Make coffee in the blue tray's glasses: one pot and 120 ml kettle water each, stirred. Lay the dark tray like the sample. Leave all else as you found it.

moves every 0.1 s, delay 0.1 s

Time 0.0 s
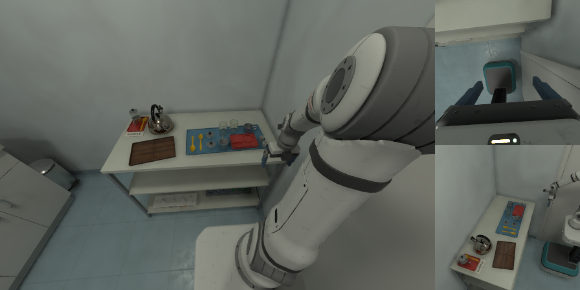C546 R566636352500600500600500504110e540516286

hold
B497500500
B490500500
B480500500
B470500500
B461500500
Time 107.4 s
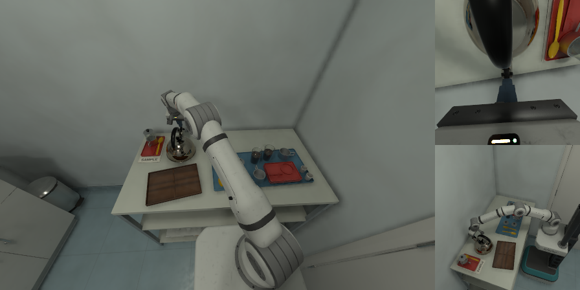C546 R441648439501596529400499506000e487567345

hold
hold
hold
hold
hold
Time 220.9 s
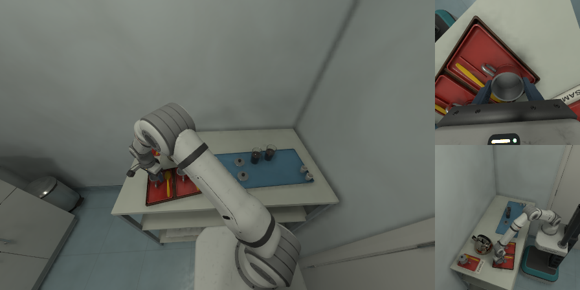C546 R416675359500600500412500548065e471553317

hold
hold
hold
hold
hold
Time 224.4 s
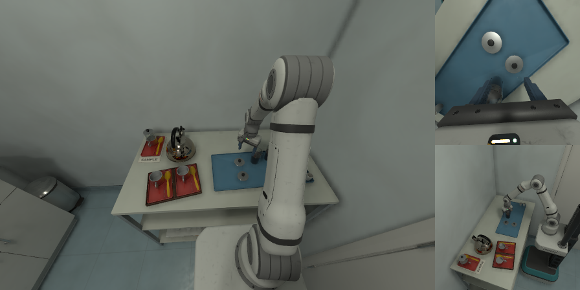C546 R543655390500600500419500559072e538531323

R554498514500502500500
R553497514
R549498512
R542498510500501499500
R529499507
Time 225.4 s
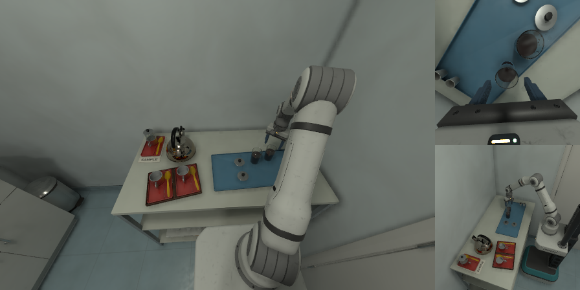C546 R580654399500600500421500562072e555537329

hold
hold
R500507499
R500514499
R501522499
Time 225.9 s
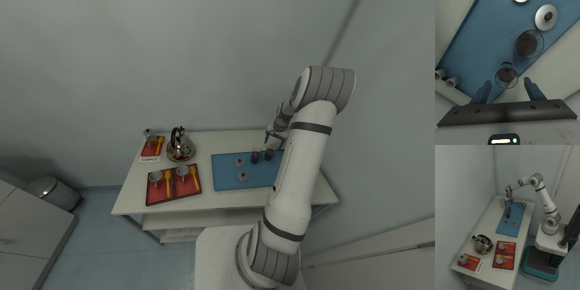C546 R580654399500600500421500562072e555537329

R501524500
R500521499
R500513500
R500506500
R500502500
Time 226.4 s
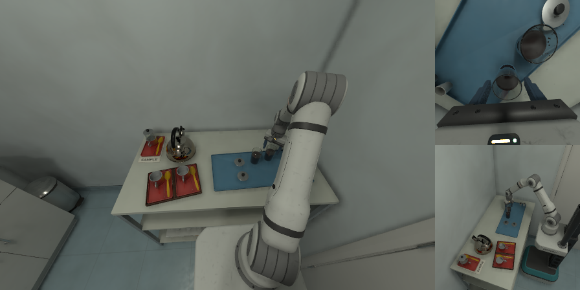C546 R580665398500600500421500562072e556542334

hold
R500499499500500500481
hold
hold
R500500500
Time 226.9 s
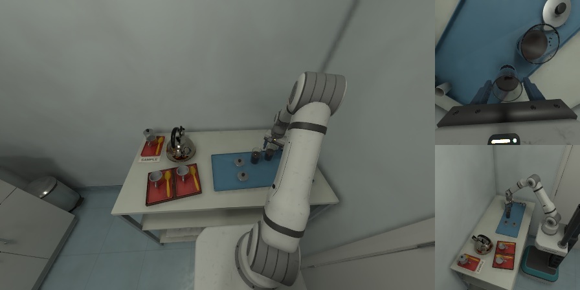C546 R580665398500600500421500562064e556542334

hold
hold
R500500500500500500493
R500500500500500500504
hold
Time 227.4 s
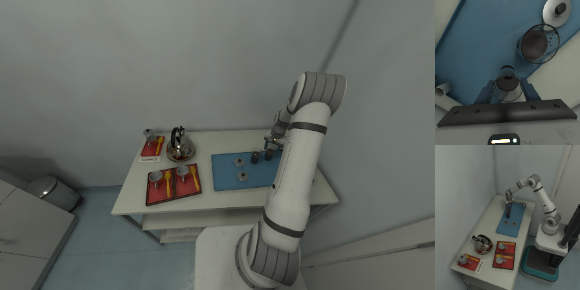C546 R580665398500600500421500562058e557542334

hold
hold
hold
hold
R500491500
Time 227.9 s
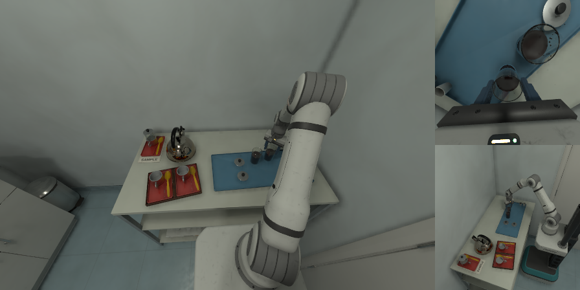C546 R580665398500600500421500562058e557542334

R499480500
R497464499
R493453498
R485448496
R476449494
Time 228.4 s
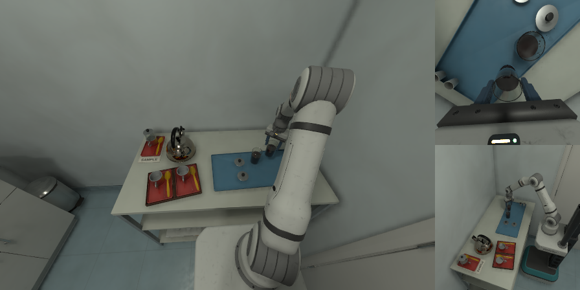C546 R578652398500600500421500562058e554536328

R467454492
R460460490
R455468488
R451474488
R448480487
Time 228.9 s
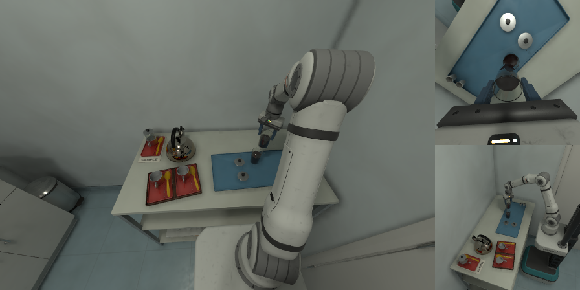C546 R561630394501600500421500562058e543526314

R446484487
R445488487
R445491487
R445493486
R445496486
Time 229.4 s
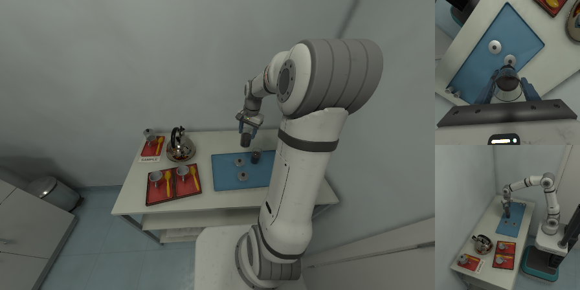C546 R536623388501600500421500562058e533521304

R444498486
R444499487
R444500487
R444501487
R444503487
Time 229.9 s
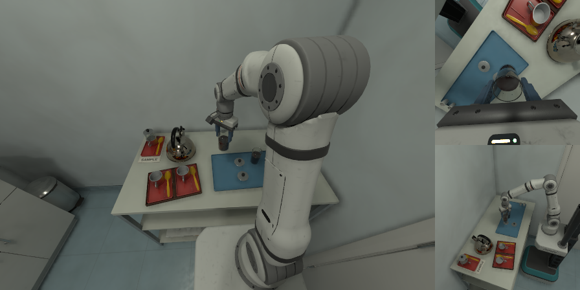C546 R504621381501600500421500562058e525520300

R444505487
R445508487
R445510487
R446515487
R448520489
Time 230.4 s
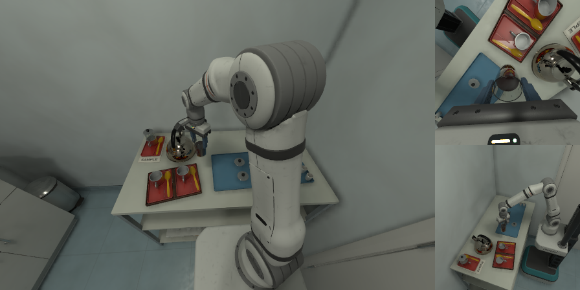C546 R475625374501600500421501562058e515522302

R453529490
R460536491
R472540493
R483539496
R493531499
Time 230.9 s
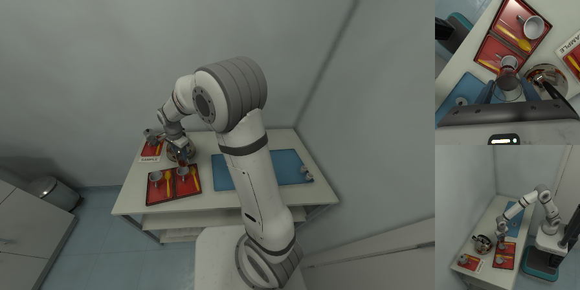C546 R453640369501600500421500562058e502529308

R498519500
R500508500
hold
hold
hold
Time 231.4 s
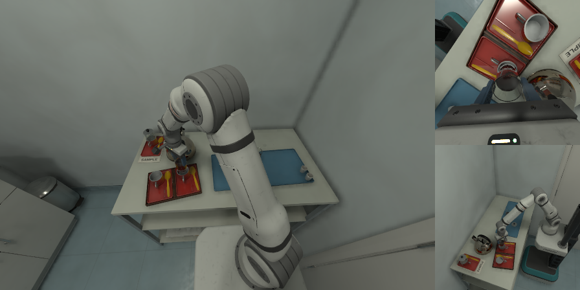C546 R451650368500600500421500562058e497532312

hold
R501500500
R501502499
R500504499
R500505499
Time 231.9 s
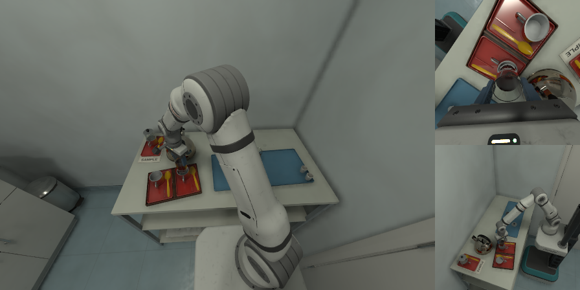C546 R451650368500600500421500562058e497532312

R500505500
R501505500
R500504500
R500504499
R500505500
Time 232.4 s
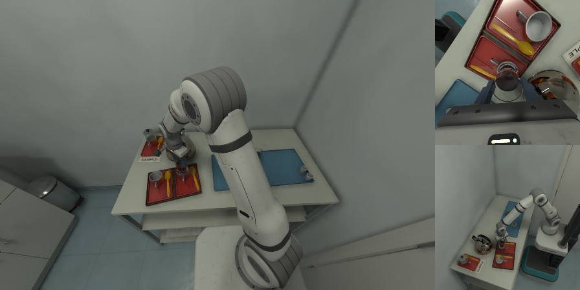C546 R451653368500600500421500562058e496533313

R500505500
R500504500
R500504499
R500504499
R500505500
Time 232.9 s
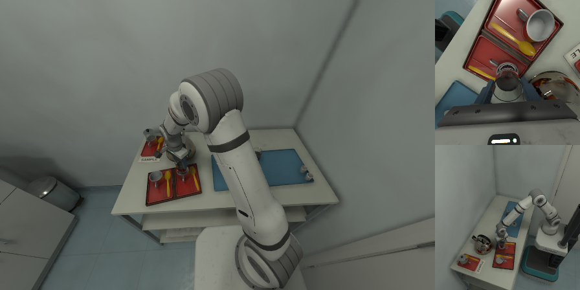C546 R451656368500600500421500562058e495534315

R500505500
R501505500
R500504500
R500504500
R500504500
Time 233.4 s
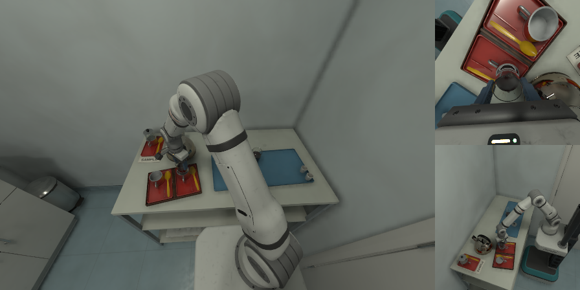C546 R451659368500600500421500562058e494536316

R500504500
R500504500
R500505500
R500505500
R500504500
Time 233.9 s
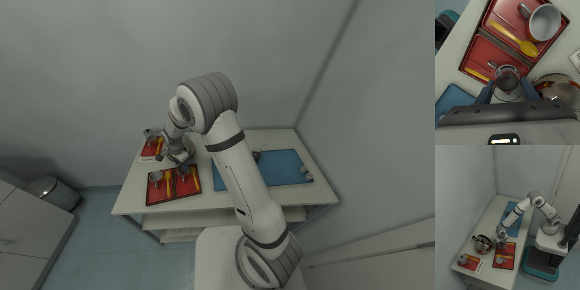C546 R451662368500600500421500562058e493537317

R500502500
R500499500
hold
hold
hold
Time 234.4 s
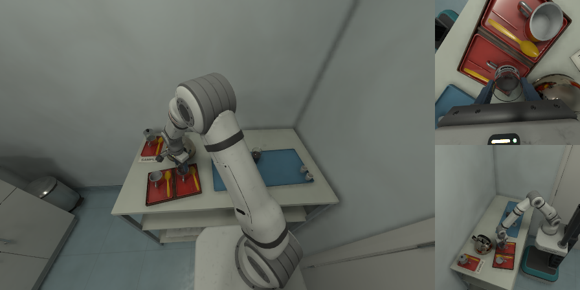C546 R451663368500600500421500562058e493537317

hold
hold
R500500500500500500511
hold
hold
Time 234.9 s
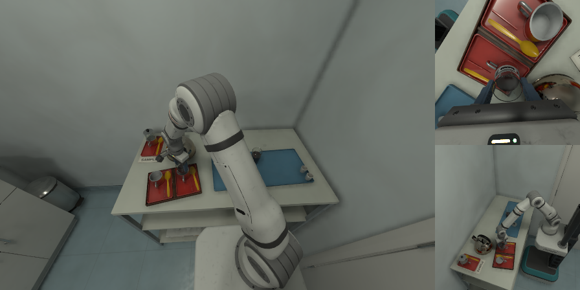C546 R451663368500600500421500562058e493537317

hold
hold
hold
R500491499
R502481500
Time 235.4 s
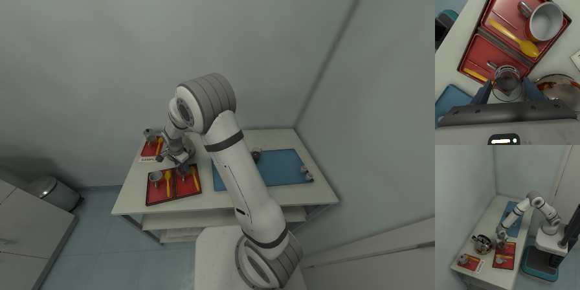C546 R451663368500600500421500562069e493537318

R509470501
R519466504500500500504
R535474508
R548487511
R554497513
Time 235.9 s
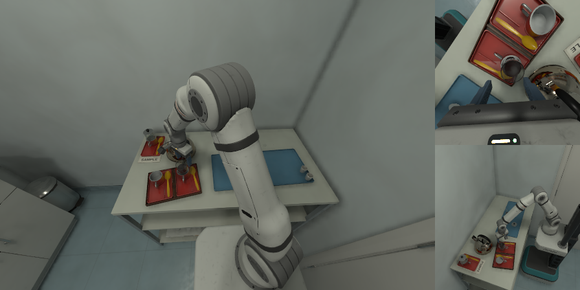C546 R458650370500600500421500562073e501530312

R554501513
R554502512
R555503513
R555503513
R555503513
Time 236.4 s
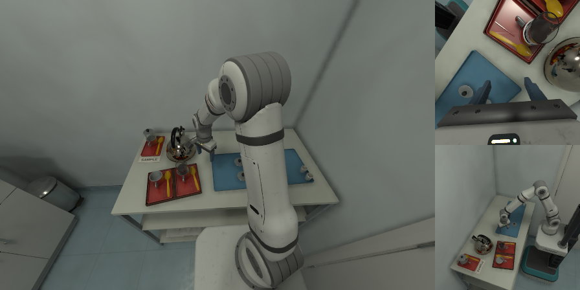C546 R487650376500600500421500562073e514527313

R554502513
R554502513
R555503513
R555503513
R554502513
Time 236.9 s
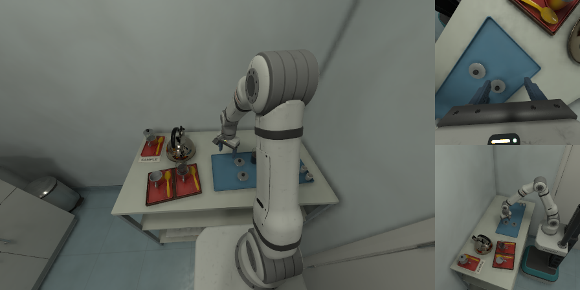C546 R515651383500600500421500562073e526527317

R554502513
R554503513
R554503513
R549502512
R542502510
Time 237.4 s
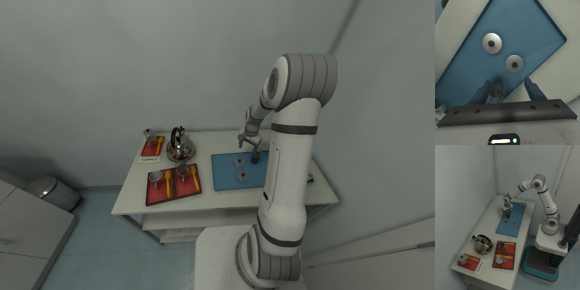C546 R543653390500600500421500562073e538529321

R529501507
R518501504
R508500501
hold
hold
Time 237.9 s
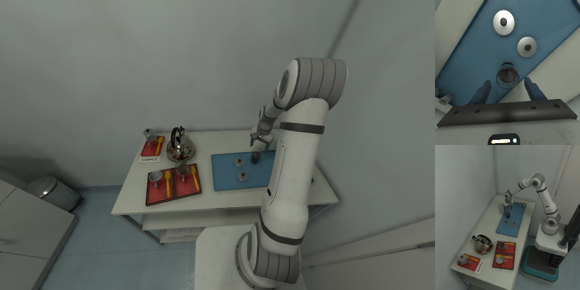C546 R557654392500600500421500562073e544532324

hold
hold
R500507501
R500514501
R500521501
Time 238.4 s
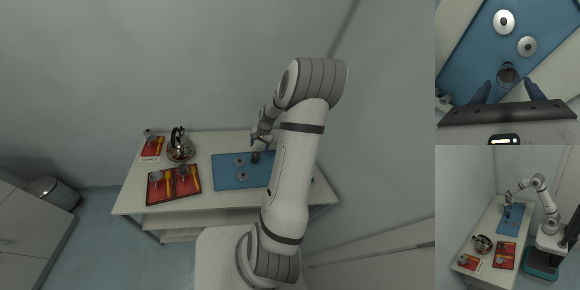C546 R558654393500600500421500562073e544532325

R500524500
R500520500
R500514500
hold
R500502499
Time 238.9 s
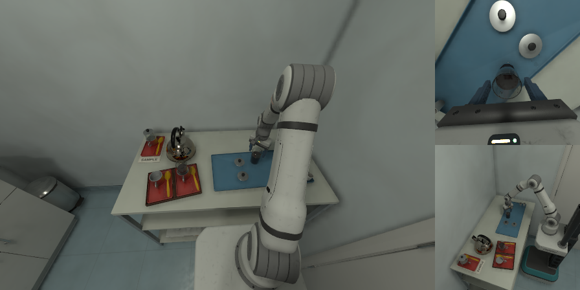C546 R558664393500600500421500562073e545536330

hold
R500500500500500500480
hold
hold
hold
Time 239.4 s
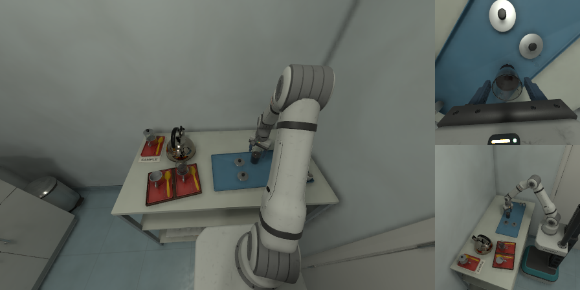C546 R557665393500600500421500562073e545537331

hold
hold
hold
R500500500500500500494
hold
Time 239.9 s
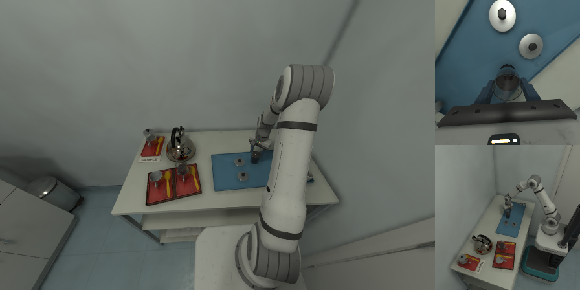C546 R557665393500600500421500562058e545537331

hold
hold
hold
R500490499
R499479499
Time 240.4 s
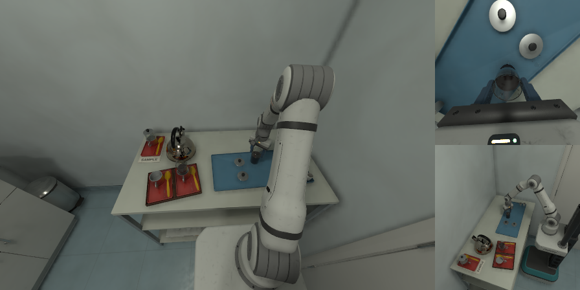C546 R557665393500600500421500562058e545537331

R494464498
R487455496
R476453494
R465457491
R456465489
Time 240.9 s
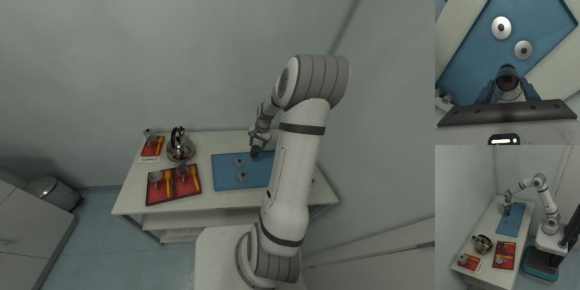C546 R552648392500600500421500562058e541529320

R451472488
R448479487
R446484486
R445489486
R444492486
